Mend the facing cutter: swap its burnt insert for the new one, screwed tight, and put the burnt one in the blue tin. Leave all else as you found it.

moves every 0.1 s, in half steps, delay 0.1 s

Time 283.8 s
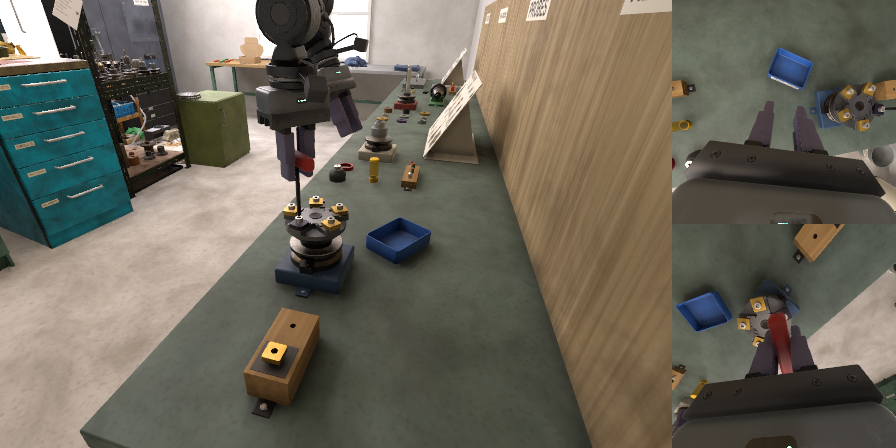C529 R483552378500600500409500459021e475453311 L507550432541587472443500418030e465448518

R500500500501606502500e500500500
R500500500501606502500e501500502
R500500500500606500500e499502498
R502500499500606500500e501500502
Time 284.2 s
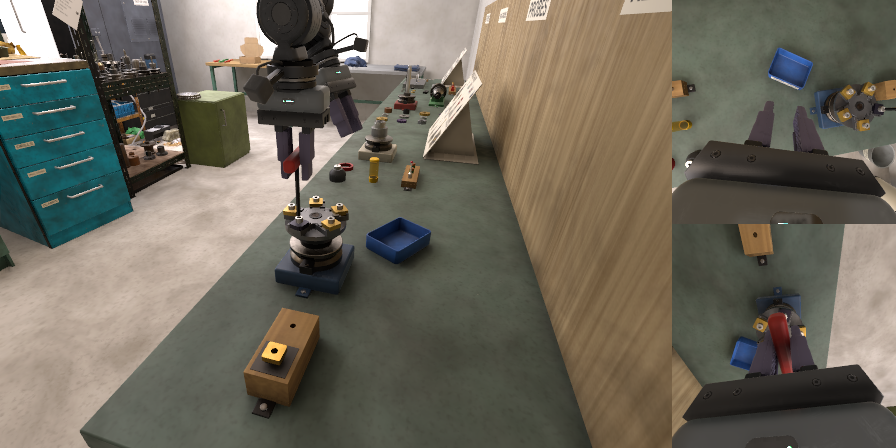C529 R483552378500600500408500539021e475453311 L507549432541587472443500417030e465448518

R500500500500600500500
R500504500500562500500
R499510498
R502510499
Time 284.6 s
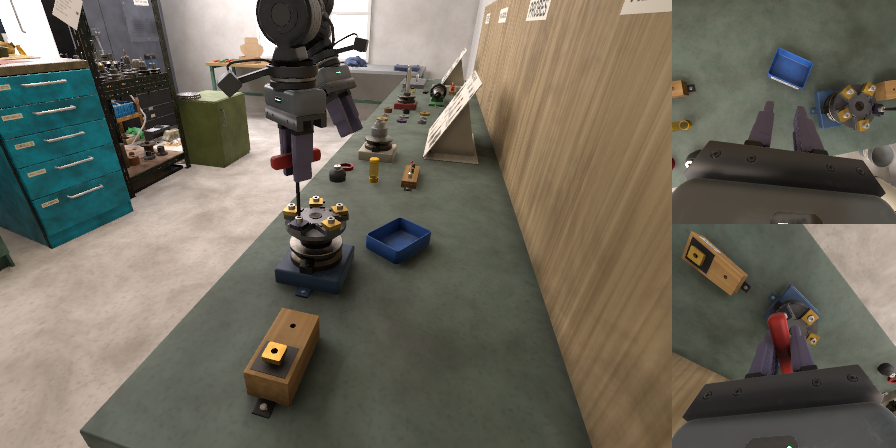C529 R483553378500600500444500583021e474456311 L507549432541587472443500417030e465448518

R500510500500500500500
hold
R500502500
hold
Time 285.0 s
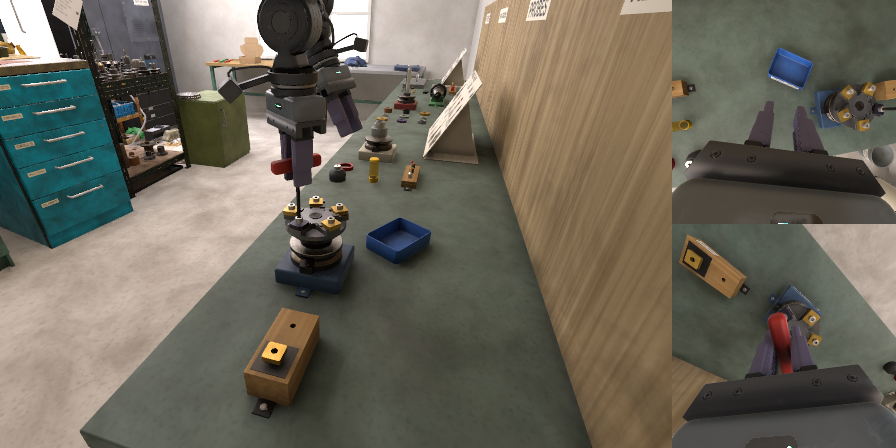C529 R483554378500600500444500583021e474456311 L507549432541587472443500417030e465448518

hold
R500502500500456500500e507482508
R500502500500410500500
R500502500499394498500
R498502501499394498500e510466520
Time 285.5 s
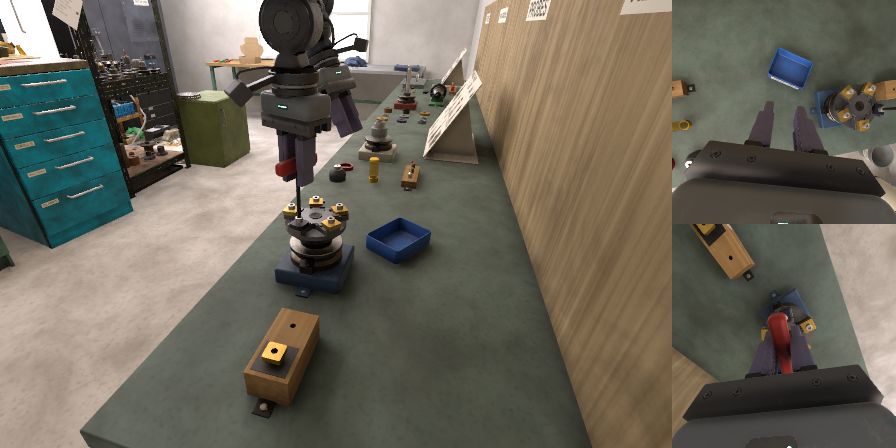C529 R483554378500600500410500543021e476451313 L507549432541587472443500417030e465448518

R500502500500392500500
R500502500500392500500
R498502499499394498500e508460521
R498502499499394498500
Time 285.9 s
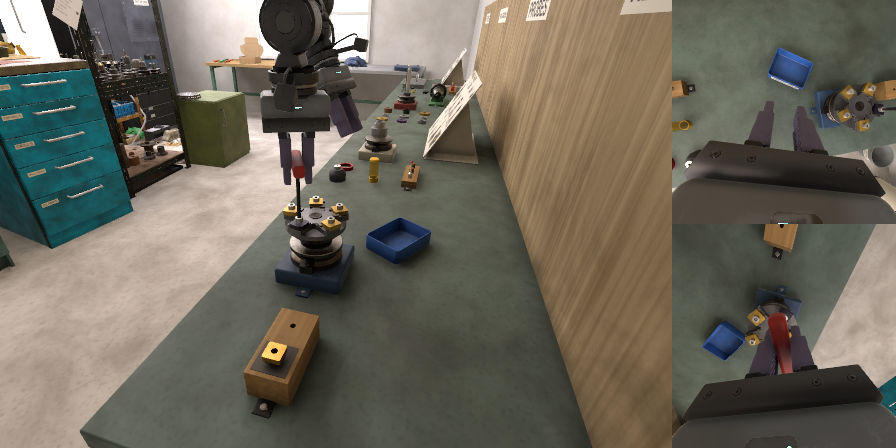C529 R483554378500600500407500464021e478443317 L507550432541587472443500418030e465448518

R499502498500392500500e503480512
R499502498500392500500e500502500
R499502498499394498500e500500500
R499502498499394498500e499506504
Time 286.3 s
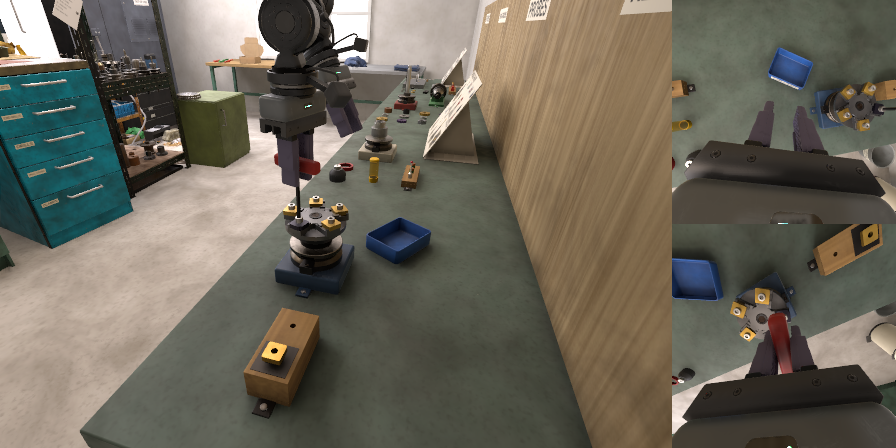C529 R483554378500600500463500407021e478441318 L507549432541587472444500417030e465448518

R499502498498394501500e500502506
R499502498498392501500e501498502
R499502498500392500500e501504502
R499502498500394500500e500498500
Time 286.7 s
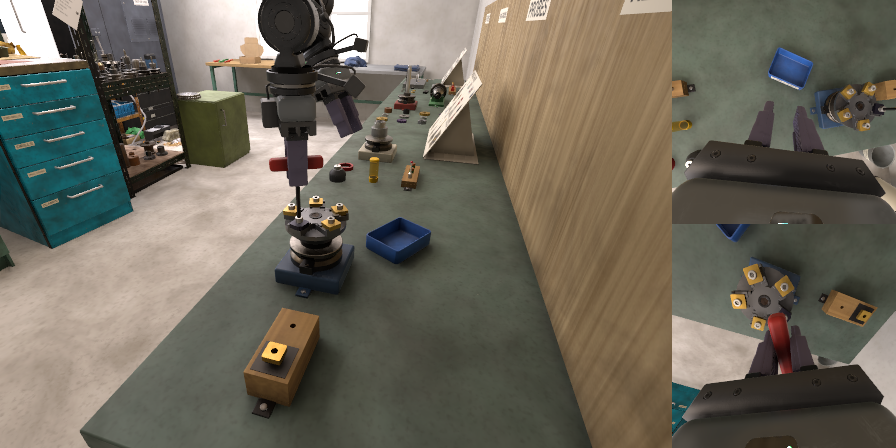C529 R483554378500600500542500409021e478441318 L507550432541587472443500417030e465448518

R501502498500394500500e500498500
R501502498500394500500e499506498
R501504498500394500500e500500500
R501504498500394500500e500500500
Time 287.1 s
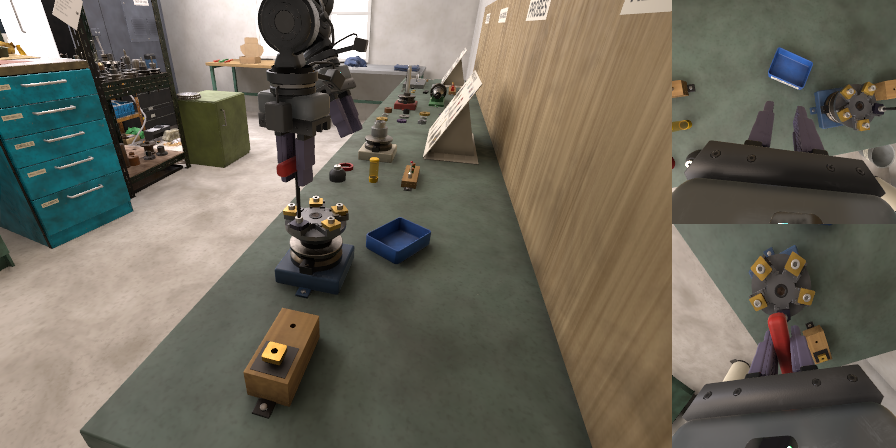C529 R483554378499600500595501468021e478440318 L507549432541587472443500418030e465448518

R499504498499392498500e501498502
R500504500499392498500e500504506
R502504499498394501500e500506506
R502504499500394500500e500500508
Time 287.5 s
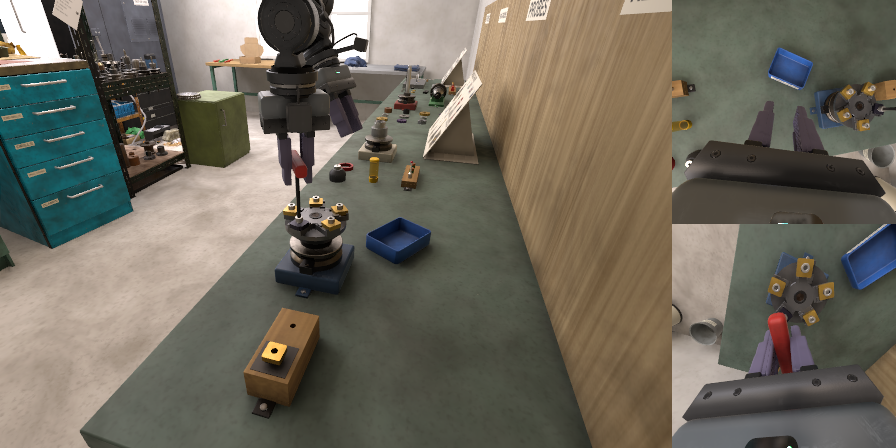C529 R483554378499600500588501547021e478440319 L507549432541587472443500418030e466448518

R499504498500394500500
R500502500499400498500
R500494500499438498500
R499484498500486500500
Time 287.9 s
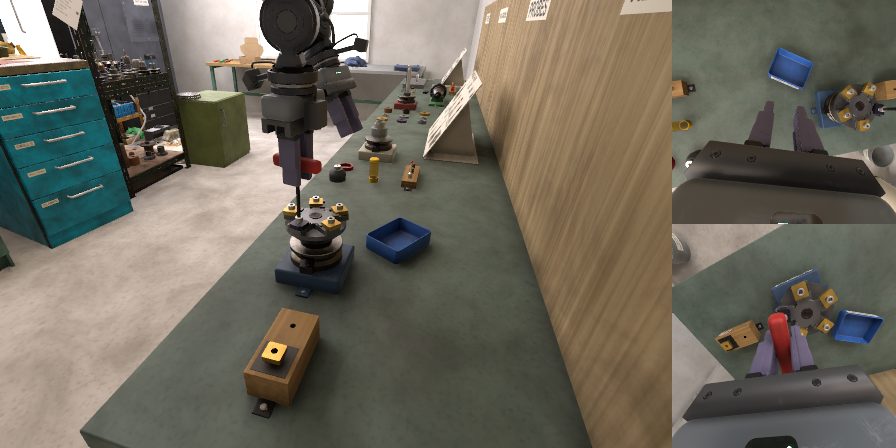C529 R483554378500600500540500592021e479435322 L507550433541587472443500418030e466448517

R501484498500542500500
R502494499500586500500
R498500501500604500500
R498500501500606500500
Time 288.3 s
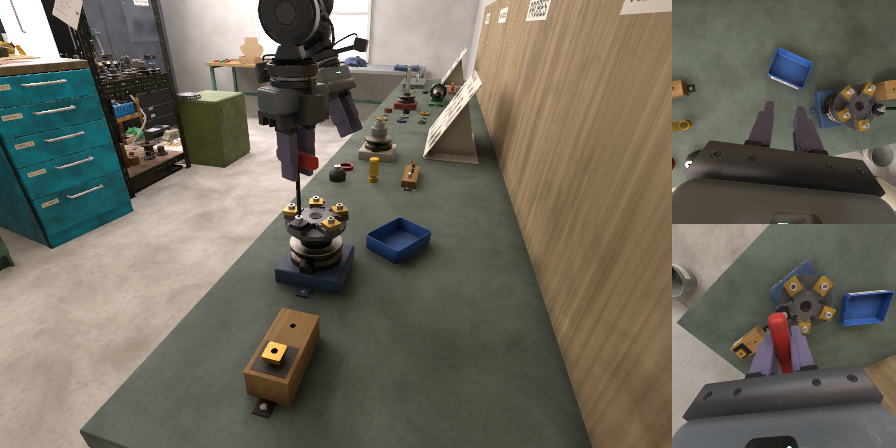C529 R483552377500600500581500559021e478439317 L507549432541587472443500418030e466448518

R500500500500606500500
R500500500500606500500
R501500502500606500500
R500500500500606500500e495526491
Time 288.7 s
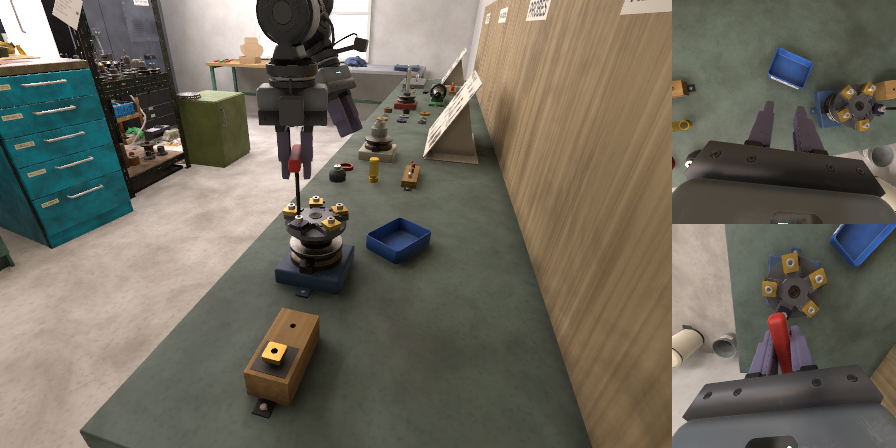C529 R483552377500600500598500482021e476447313 L507549432541587472443500417030e466448518

R498500501500606500500
R498500501500606500500
R500500500498606501500e493528496
R501500502498606501500e499506502
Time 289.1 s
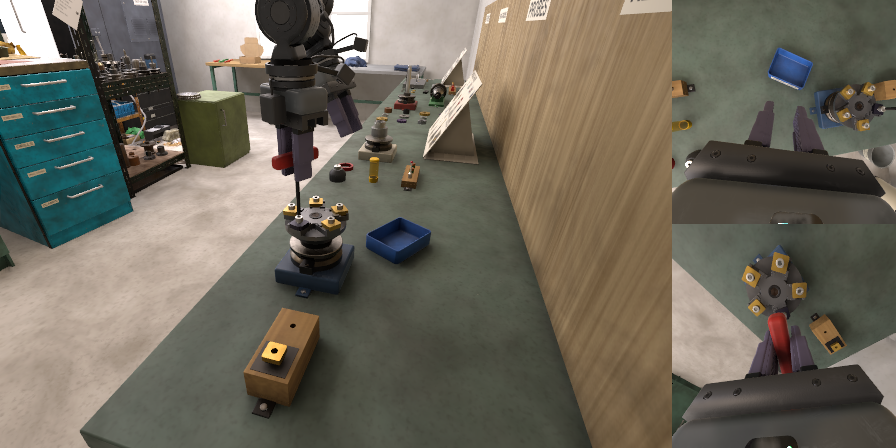C529 R483552377500600500555500416021e475453311 L507549432541587472444500417030e465448518

R501500502500606500500e500502500
R500500500500608500500e501500502
R498500501500606500500e499502498
R501500502500606500500e501498504
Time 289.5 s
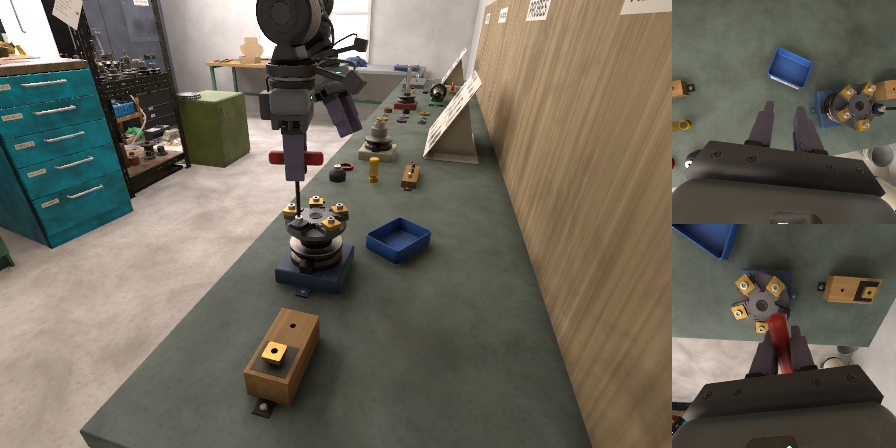C529 R483552378500600500477500403021e475453311 L507549432541587472443500417030e465448518

R500500500500608500500e501498502
R502498499500608500500e502496506
R500500500500606500500e501500502
R501500502500606500500e501500502
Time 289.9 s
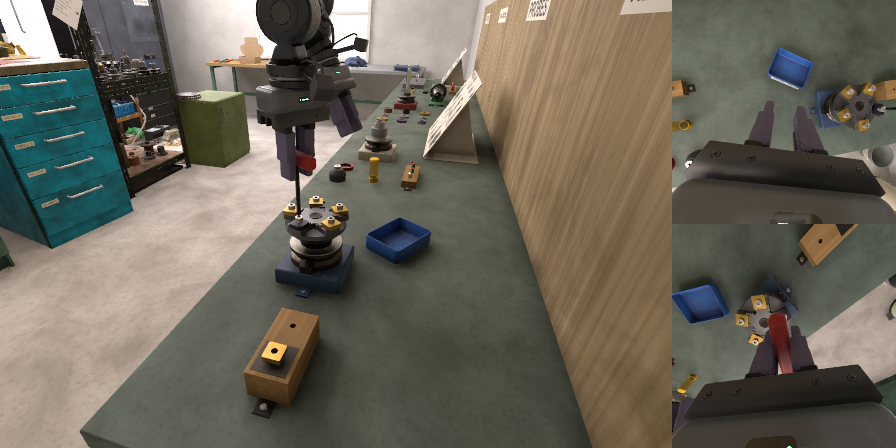C529 R483552378500600500413500451021e475453311 L507549432541587472443500418030e465448518

R501500502500606500500e499502498
R502500499500608500500e501500502
R500500500500608500500e500500500
R500498500500606500500e500500500
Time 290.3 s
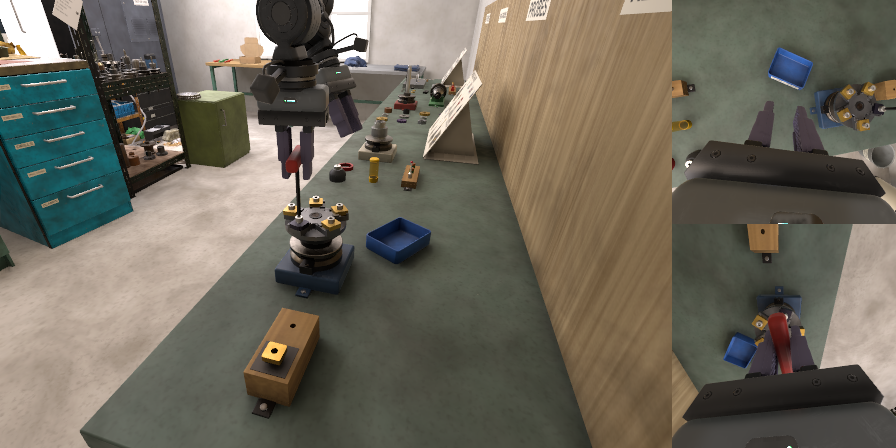C529 R483552378500600500404500530021e475453311 L507549432541587472444500417030e465448518

R500500500500606500500e499502496
R501500498500600500500e501498502
R500504500501562502500
R500510500
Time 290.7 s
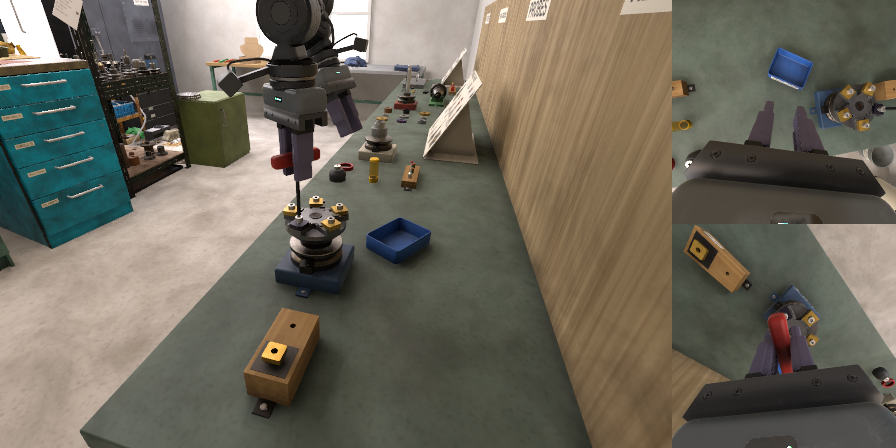C529 R483552378500600500443500582021e475453311 L507549432541587472443500417030e465448518

R500512500500502500500
R500510500
hold
hold
